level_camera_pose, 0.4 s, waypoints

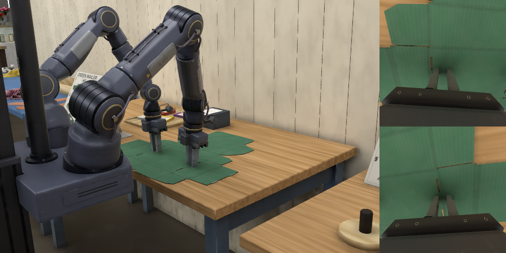R -13 514 1384, -7 99 7, 63 10 -77, 19. L -152 514 1555, 5 100 -7, 64 -8 -76, 20. Base. Camera 531, -1 27 96, 100 4 0
R497629596493599507563510423019 L462629639505600493564492424020 B500500500

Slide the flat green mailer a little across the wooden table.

R506629594493599507563510423020 L471629637505600493563492423020
